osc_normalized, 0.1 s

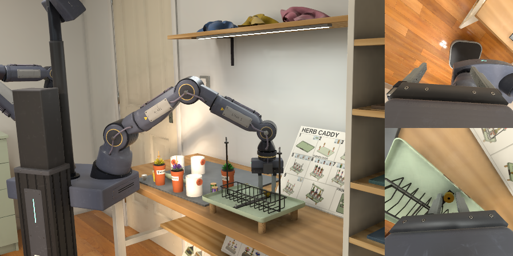R 134 -762 72, 0 1 -100, 31 -95 -1, 33. L 221 268 289, 0 0 -100, 0 -100 0, 110. Base. Camera -1307 -1115 564, 90 40 -17, 40 -92 -4

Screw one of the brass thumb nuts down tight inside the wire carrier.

[0.000, 0.000, 0.000, -0.006, -0.001, 0.303, 0.40, 0.000, 0.000, 0.000, 0.000, 0.000, 0.000, -1.00, 0.000, 0.000, 0.000]
